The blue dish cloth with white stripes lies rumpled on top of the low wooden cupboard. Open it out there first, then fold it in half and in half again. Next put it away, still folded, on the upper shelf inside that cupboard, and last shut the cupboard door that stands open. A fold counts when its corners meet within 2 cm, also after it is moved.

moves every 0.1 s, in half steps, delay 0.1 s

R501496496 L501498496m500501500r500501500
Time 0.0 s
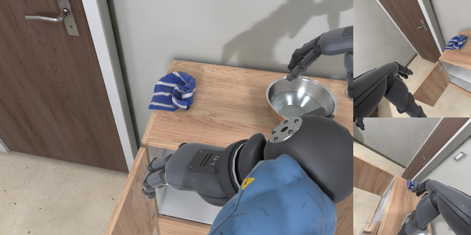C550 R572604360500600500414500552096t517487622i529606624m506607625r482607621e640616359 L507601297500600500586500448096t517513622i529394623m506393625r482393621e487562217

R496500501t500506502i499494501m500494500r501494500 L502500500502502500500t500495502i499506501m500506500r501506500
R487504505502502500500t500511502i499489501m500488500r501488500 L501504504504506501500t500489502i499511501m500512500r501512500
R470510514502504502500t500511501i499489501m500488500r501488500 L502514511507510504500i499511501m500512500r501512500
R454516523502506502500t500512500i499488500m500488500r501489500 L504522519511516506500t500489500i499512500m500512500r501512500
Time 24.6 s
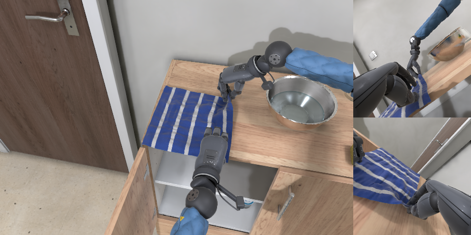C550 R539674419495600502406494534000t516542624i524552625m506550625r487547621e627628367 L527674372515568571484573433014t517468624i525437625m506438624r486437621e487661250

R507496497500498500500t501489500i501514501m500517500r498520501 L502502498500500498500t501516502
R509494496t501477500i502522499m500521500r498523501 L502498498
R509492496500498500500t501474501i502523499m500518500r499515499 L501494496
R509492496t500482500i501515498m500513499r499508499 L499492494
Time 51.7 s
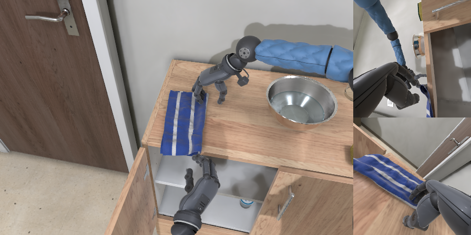C550 R523675417507600499403507524043t517517624i526576624m506576624r485577621e607612371 L510673351476525594421551465021t517472623i525435624m506434624r486434621e474677226

R493500496
R498502498
R505500497
R511500496
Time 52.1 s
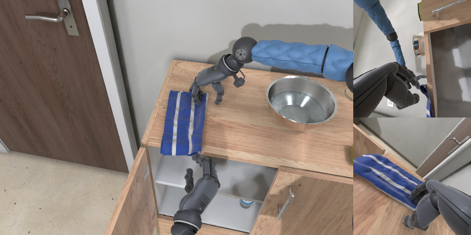C550 R522675417507600499403507524043t517517624i526576624m506576624r485577621e605612371 L510673351476525594421551465021t517472623i525435624m506434624r486434621e474677226

R515500497
R515498499i500500501
R513498499
R511500496
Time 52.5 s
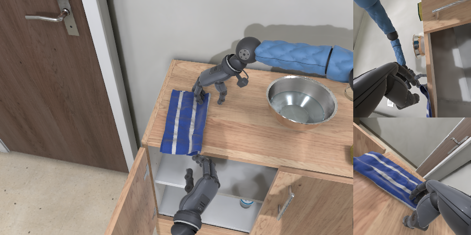C550 R525675417507600499403507524044t517516624i526577625m506576624r485577621e608613371 L510673351476525594421551466021t517472623i525435624m506434624r486434621e474677226

R507500495
hold
hold
R503492496498500500500
R500482498t500503500i500495499m500498500r500497500
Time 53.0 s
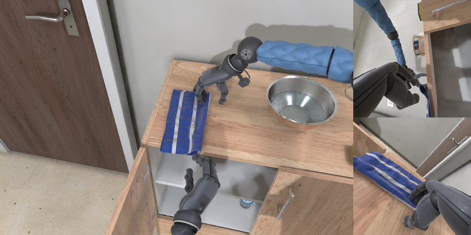C550 R525675417507600499403507524044t517516624i526578625m506576624r485577621e609613371 L510673351476525594421551466021t517472623i525435624m506434624r486434621e474677226

R487474501498498498500t500509500i499490499m500492500r501492500
R471474504t500512500i499487500m500489501r501488500
R456484507t500512500i499489500m500489500r501489500
R447492509500498498500t500503500i500498500m500499500r501494500
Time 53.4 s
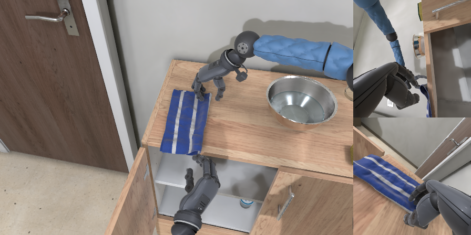C550 R521671419508600498403508523026t517525624i525567625m506568625r486568621e601610371 L510673351476525594421551466021t517472623i525435624m506434624r486434621e474677226

R443494511t501514496i499493497m500496498r500497500
R441494510500498498500t500502500i500499500m500497500
R443494511500498498500t501507498i500495499m500497500r500499500
R445494509500498498500t502514495i499491498m500495499
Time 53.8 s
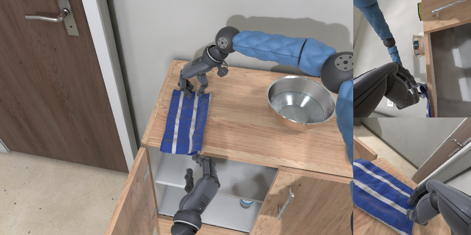C550 R510671421509600498403510522011t517535622i525561623m506564624r486563621e589609372 L510673351475525594421551465021t517472623i525435624m506434624r486434621e474677226

R449498508t500498500i500501500m500501500
R458502506500498500500t500505499i500498500m500498500
R475510503t499489504i501506502m500501501
R488516500
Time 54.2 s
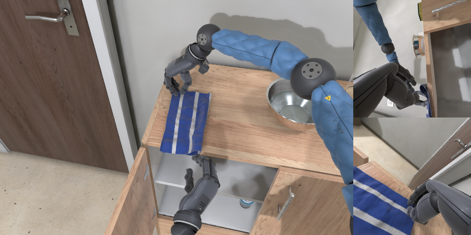C550 R498671424511599497403511520006t518538621i525559623m506562624r486563621e573613370 L510673351475525594421551465021t517472623i525435624m506434624r486434621e474677226

R496516497
R501512496
R503508496
R503506495
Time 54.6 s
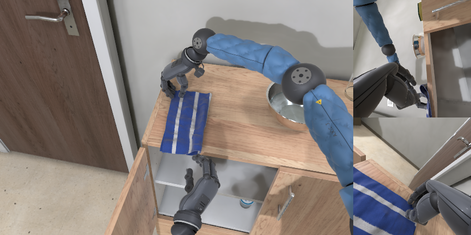C550 R496676424510599497403511520014t517531624i525562624m506562624r486563621e570616370 L510673351476525594421551466021t517472623i525435624m506434624r486434621e474677226

R507504495
R513502497
R517502497
R519502498i500502501
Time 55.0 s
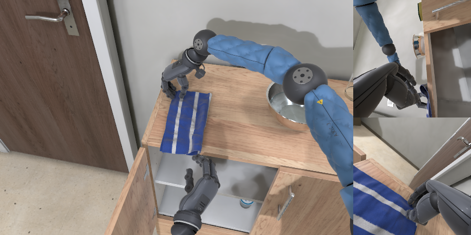C550 R497676424510599497403510520014t517531624i525561624m506562624r486563621e571616370 L510673351476525594421551466021t517472623i525435624m506434624r486434621e474677226

R517502497
R515502497m500501501
hold
hold
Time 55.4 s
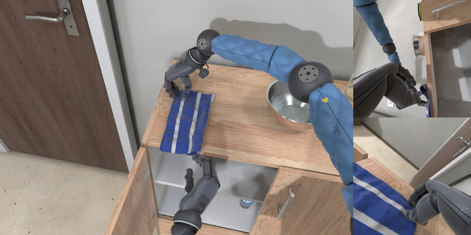C550 R499676424509600497403510520015t517531624i525563625m506562625r486563621e574615371 L510673351476525594421551466021t517472623i525435624m506434624r486434621e474677226

hold
R507498497
R509490498501500496500m500500499
R510480502500504498500
R511472506502508500500t500498500i500501500m500502500r500502500
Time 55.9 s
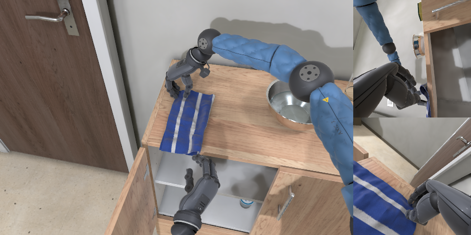C550 R500675425511599497403511521016t517531624i525563625m506563625r486563621e575614371 L510673351476525594421551466021t517472623i525435624m506434624r486434621e474677226

R521478515504514503500t500492500i501507500m500508501r499508500
R532486525503522507500t500487500i501512500m500513501r499510500
R536490532502526509500t500484500i502516500m500514500r499515500
R534492532503526507500m500512500r499512500
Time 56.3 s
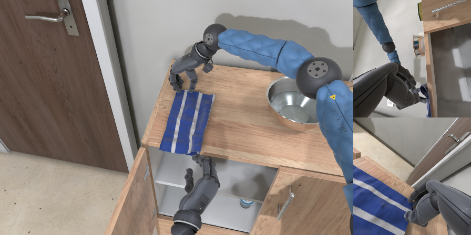C550 R504671429508600498405508531028t517525624i526569625m506569625r485569621e579612371 L510673351476525594421551466021t517472623i525435624m506434624r486434621e474677226

R526492524503520505500
R520494514503514505500m500503500
R511494506502508502500
hold
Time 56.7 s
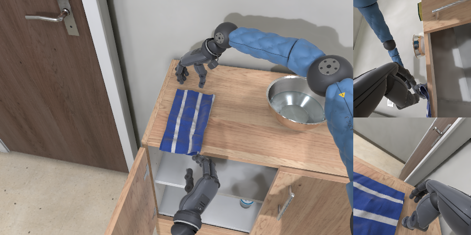C550 R510671435503600499411503545051t517513624i527581625m506581625r484581621e585611372 L510673351476525594421551466021t517472623i525435624m506434624r486434621e474677226

hold
hold
R506500491502508500500t500504500i500497500m500497500r500497500
R509502488504516501500i500498499m500498499r500495500
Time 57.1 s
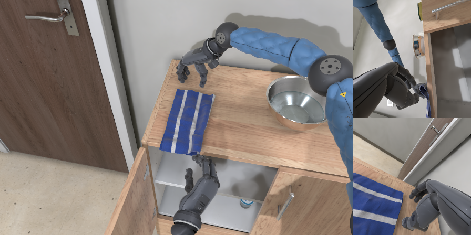C550 R510671436503600499412503547051t517513624i527581625m506581625r484581621e586611372 L510673351476525594421551465021t517472623i525435624m506434624r486434621e474677226

R511500484504526499500t501515498i499492499m500495499
R514504482504530499500t500502500i500497500m500497500
R510506482504524499500t500510499i499494500m500496500
R506508483502514498500t499495500i500501500m500499500
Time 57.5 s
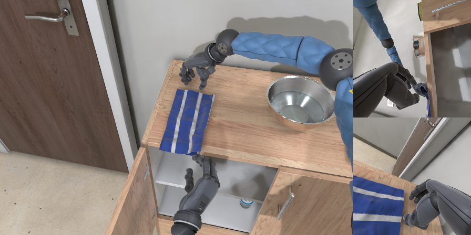C550 R512672433503600501421502561037t518523623i526575624m506577624r485576621e589606370 L510673351476525594421551466021t517472623i525435624m506434624r486434621e474677226

R501508486502506500500
R501510486m500501500
R501506486
R499500485502500502500
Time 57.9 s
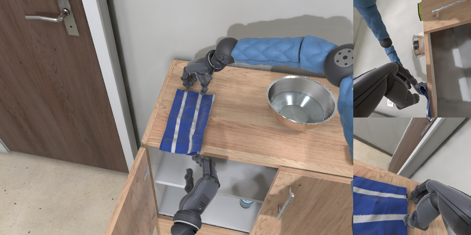C550 R513675431503600502425501567041t517519623i526576624m506575624r485576621e590603369 L510673351476525594421551466021t517472623i525435624m506434624r486434621e474677226

R500500488503500505500
R502502490503500505500e496494497
R502502492504500503500
R501502494504500503500t501500501
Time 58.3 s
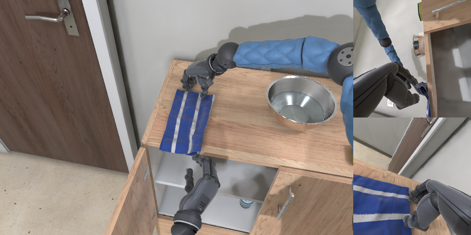C550 R513676429501600504425498567042t516518623i526576624m506576624r485576621e591601369 L510673351476525594421551466021t517472623i525435624m506434624r486434621e474677226

R501504496
R503504496
Rt502500501
hold
Rt503497500i500502500m500502500r500502500
R503508496498498498500t503496500
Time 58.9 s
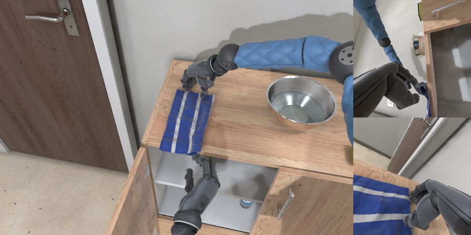C550 R512676429500600505425496566041t516518624i526576624m506576624r485576621e591600368 L510673351476525594421551466021t517472623i525435624m506434624r486434621e474677226

R504510499496496497500m500502500
R507510497498494498500t503494500i500502500m500503500r500502500
R509508496500494500500t502493500i500502500r500502500
R511508496500494500500t502490500i500504500m500504500r500504500
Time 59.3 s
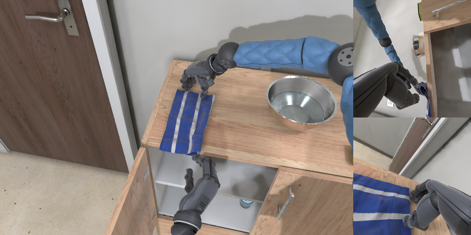C550 R513676429501600504423498564045t518517623i526578624m506579624r485579621e592602369 L510673351476525594421551466021t517472623i525435624m506434624r486434621e474677226

R511508496t501491501i500502500m500502500r500502500
R509508496500496500500t500489500i500504500m500504500r500504500
R509508496500494500500t499489500
R509510496t499491500m500502500
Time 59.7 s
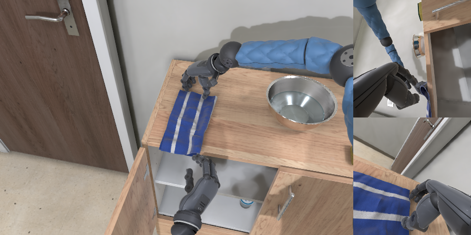C550 R513676429501600504421498561054t519512623i527581624m506582624r484581621e593603370 L510673351476525594421551466021t517472623i525435624m506434624r486434621e474677226

hold
hold
R507508497t499497500
Rt499503500i500498500m500499500r500496500
Rt499510500i500495500m500498500r501494500
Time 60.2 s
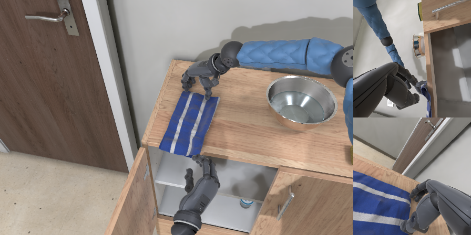C550 R514676428501600503420499560062t518505623i527583624m506584624r484584621e594604370 L510673351476525594421551466021t517472623i525435624m506434624r486434621e474677226

Rt500516500i499492500m500496500
R504500499t500516500r500496500
R502494498t500511500m500497500r500497500
R501484496500496502500i500497500m500496500r500495500
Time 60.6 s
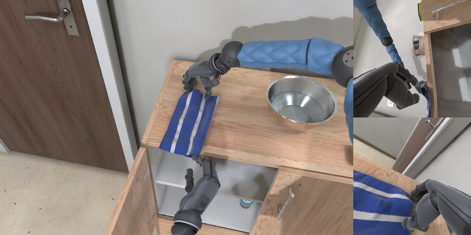C550 R514676428501600503420499560045t517517624i526576625m506580624r485577621e594603370 L510673351476525594421551466021t517472623i525435624m506434624r486434621e474677226

R502476492500492502500m500496500r500495500 L501496496
R500480488500488502500t500495500i500504500m500502500r500502501
R499490484498484502500t500485501i501515501m500512501r499515501
R500496482495480503500t500479500i502521500m500519500r498520500
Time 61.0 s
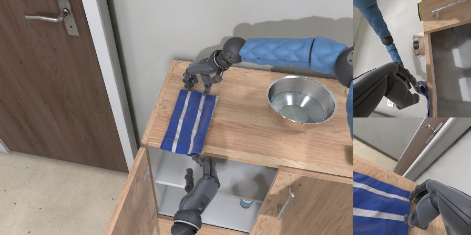C550 R514673427500600503417499556040t517519623i526575625m506577624r485574621e596604370 L510673351476525594421551466021t517472623i525435624m506434624r486434621e474677226

R500496482495478503500t500482500i502517500m500516500r498518499
R498494479495478503500r499511499
R498494479495480503500
R498498481495482503500
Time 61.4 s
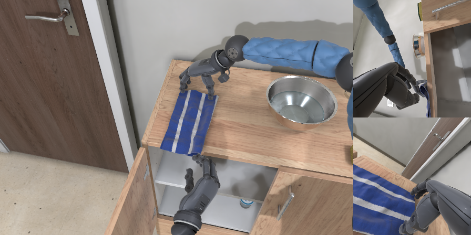C550 R514673424498600499409499542081t517498624i528595625m506596625r483595621e599609371 L510673351476525594421551465021t517472623i525435624m506434624r486434621e474677226

R497502483497484504500
R497508485498490502500
R497512487498496500500
R498514489
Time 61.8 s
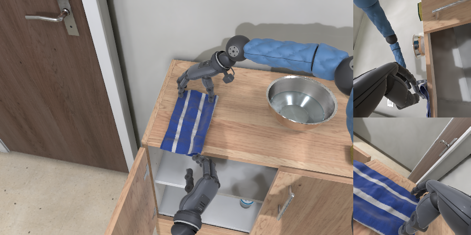C550 R513674421496600496405498531083t517497624i528596625m506597625r483597621e599612372 L510673351476525594421551466021t517472623i525435624m506434624r486434621e474677226

R498512491
R501510494
R501512496
hold
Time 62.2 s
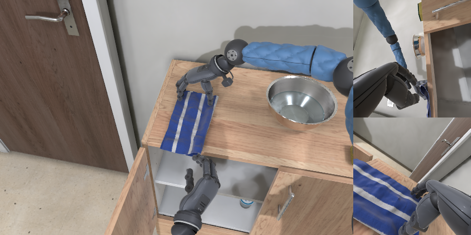C550 R512676420496600496405498531084t516496624i528596625m506597625r483597621e598613372 L510673351476525594421551466021t517472623i525435624m506434624r486434621e474677226

hold
Rt502503500
hold
Rt501504500i500498500m500499500r500498500
R507510493t501508501i500497500m500497500r501493500
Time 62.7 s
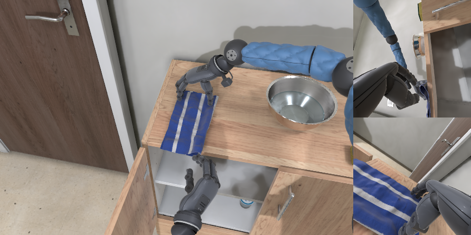C550 R512676420496600496405498531085t516495623i528596625m506596624r483597621e598613372 L510673351476525594421551466021t517472623i525435624m506434624r486434621e474677226

R507508493498498498500t501518502i499492501m500494500
R507506493t502530501i499486501m500490500r501494500
R509506494t502536498i499482500m500488500
R509508494t502533496i499484499m500489500r500496500
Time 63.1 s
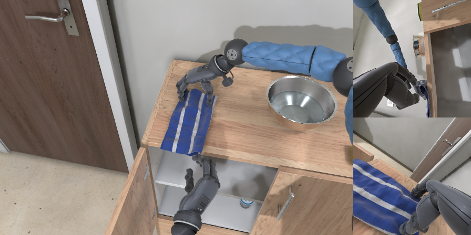C550 R513676419497600495405499530062t516509624i527585626m506589624r484590621e599612372 L510673351476525594421551466021t517472623i525435624m506434624r486434621e474677226

R507508495t502523495i499487498m500488499r501492500
R505504497i499489497m500486499r501487500
Rt500499500i499493498m500488500r501484500
Rt499494502i500498500r501486500
